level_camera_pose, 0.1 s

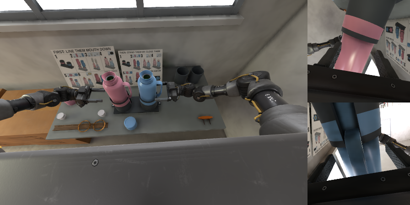R 16 532 382, -100 0 -6, 6 0 -100, 110. L -328 539 357, 98 19 8, -11 12 99, 72. Base. Camera 693, 0 87 49, 100 0 0
R504633346400500494506500400110 L418635339598519508489512599072 B500500500

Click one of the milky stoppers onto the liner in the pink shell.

R512633346400500493507500400110 L406638336587548509477525594069
